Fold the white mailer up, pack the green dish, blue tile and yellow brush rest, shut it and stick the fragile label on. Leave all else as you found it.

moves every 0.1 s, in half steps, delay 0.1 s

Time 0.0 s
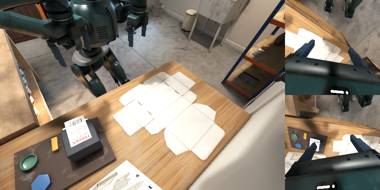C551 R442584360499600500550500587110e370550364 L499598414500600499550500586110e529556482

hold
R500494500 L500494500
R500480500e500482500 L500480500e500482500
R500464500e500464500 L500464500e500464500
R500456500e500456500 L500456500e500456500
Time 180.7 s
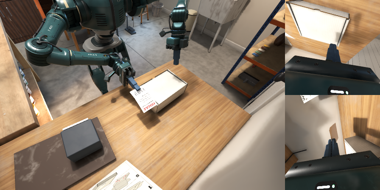C551 R503621352560513421492599510000e405586365 L550615388509593463579516559000e561554484

R568512579498496496500e590528519 L485506407503508512500
R566514579496494496500e590526527 L464518419500504506500
R564512577496494496500e585526532 L449526432500502502500
R551508562e566520529 L452524451500500500500
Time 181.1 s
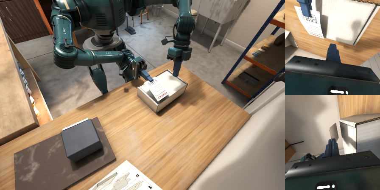C551 R519623369564508423495600506000e425592370 L545617369500594465580521556000e552560465

R535506541498498498500 L466518469
R518504523 L483510485
L494504496
R500500500
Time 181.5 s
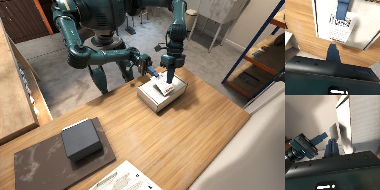C551 R525625377564507424496600505000e436596375 L539621363500594465580521556000e546563457

hold
hold
hold
R496514500 L500516500
R492528501 L502532500
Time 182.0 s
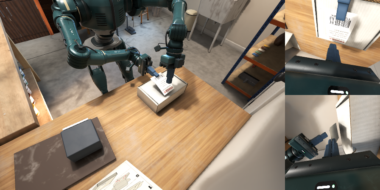C551 R525625377565507424496600505000e436596375 L538621363500594465580521556000e546563457

R494532500 L502550500
R498528500 L500558500
R500518502 L500552500
L500536500
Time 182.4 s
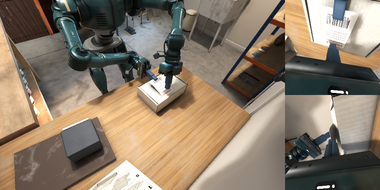C551 R524631377565507424496600505000e436600375 L539632364500594465580520556000e547568457

L500528500
R500498500500500500512 L500524500
R500494500 L500518500
R498492500
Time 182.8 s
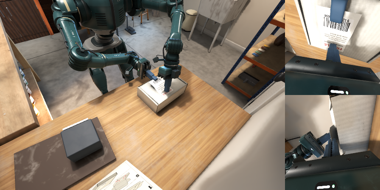C551 R524631378565507424496600505006e436600376 L538636363500594465580521556000e547571456

R500496498
R498498500
R489498513
R476498524500500500503e498496498
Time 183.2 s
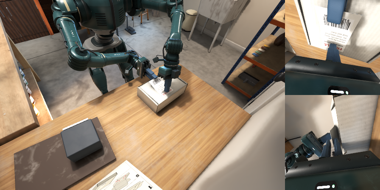C551 R524630378565506424496600505012e435600375 L538636363500594465580521556000e547571456

R461496521500498500500
R452492508500494500510
R440486478500488500500
R428482447500482500512e388454456 L500514500
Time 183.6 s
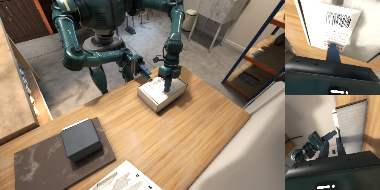C551 R514629382568507427495600505025e431599373 L538636363500594465580521556000e547571456

R423482436500480500500e367446462 L500500500
R427482439500482500506e368450478 L496486504
R440484454500486502500 L484476521
R458488469498490502500 L471476536e516464527
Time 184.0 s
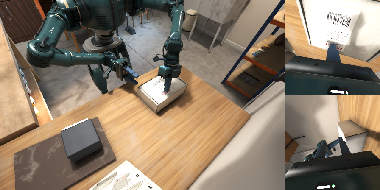C551 R497625369577507436495600505040e404588366 L538634364500594465580521556000e547570457

R479494484498494500500 L476498530e511478519
L487522517e507498508
L497532508
L498528502
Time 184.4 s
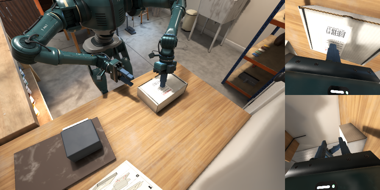C551 R493623366579507439494600504040e393585366 L533636370500594465580521556000e550566460

L498518500
hold
hold
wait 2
R502502496
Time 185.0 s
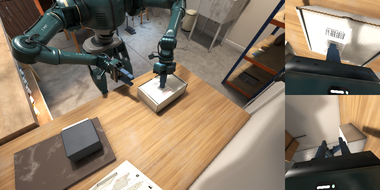C551 R493623366579507439494600504040e394585366 L533636370501593464580521556000e550567461

hold
hold
hold
L498502500
L496488504
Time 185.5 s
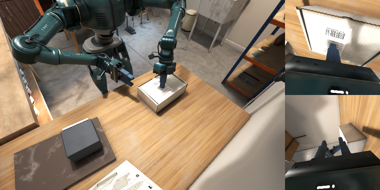C551 R493623366579507439494600504040e394585366 L533636370501593464580521556000e550567460

L482480521
L469480538
L471500534
L483520519
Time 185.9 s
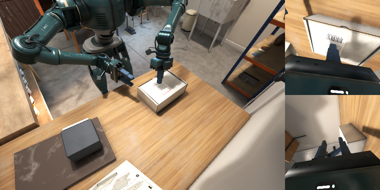C551 R494623366579507439494600504040e393585366 L529633375500594465580521556000e551563463

L493530509
L498528504
L500520502
hold
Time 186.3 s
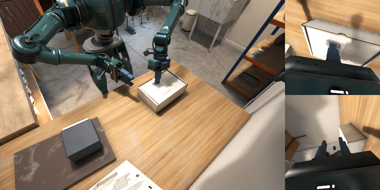C551 R493623366579507439494600504040e393585366 L527637377500593464580521556000e552564464

hold
L498504502502500502510
L498486504502500502513
L503456508502500500500
L509430513500500500526
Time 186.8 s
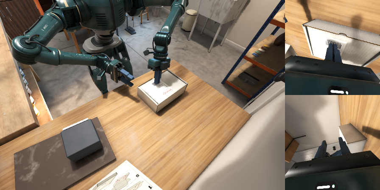C551 R494624366579507439494600504040e393585366 L527636377500594465580521556007e553563465

L520432531e515462541
L536442545500500500530e522464554
L542450553
L542458551500500500520
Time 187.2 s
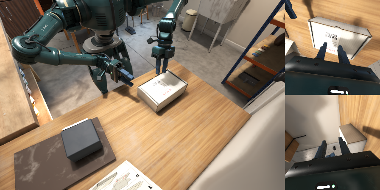C551 R494624366579507439494600504040e393585366 L532621384500593464580521556040e556556473

L533470540
L522480526
L511490513
hold
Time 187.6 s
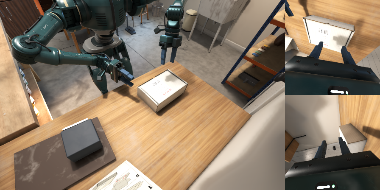C551 R494623366579507439494600504040e393585366 L539614393500593464580522556060e560553484

hold
hold
hold
R488486501500500500505
R474470500500500500515
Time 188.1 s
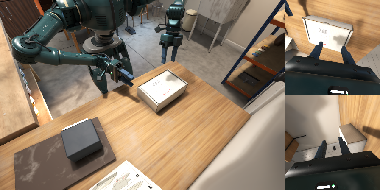C551 R494624366579507439494600504040e393585366 L540614393500593465580521556060e560553485

R460452501
R452440502500500500511e419484518
R456446503
R468462502
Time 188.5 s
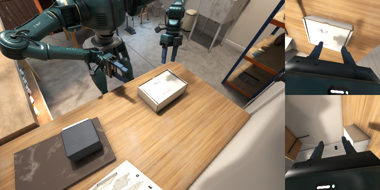C551 R485614366579507439494600504060e381581368 L540614393500593465580521556060e560553485

R486480501 L500500500
hold
hold
hold
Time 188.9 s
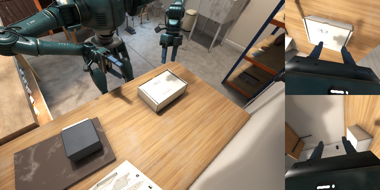C551 R481609367579507439494600504060e374580370 L539614393500594465580521556060e560553485

hold
hold
hold
hold
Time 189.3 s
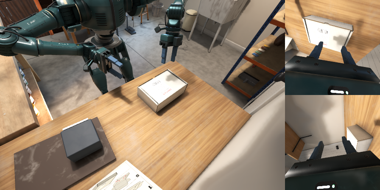C551 R481609367579507439494600504060e374580370 L539613393500594465580521556060e560553485

hold
hold
hold
hold
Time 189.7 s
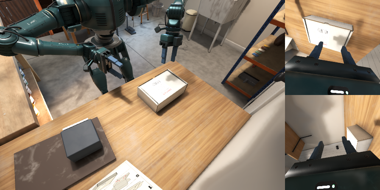C551 R481609367579507439494600504060e374580370 L539613393500593465580521556060e560553485

done
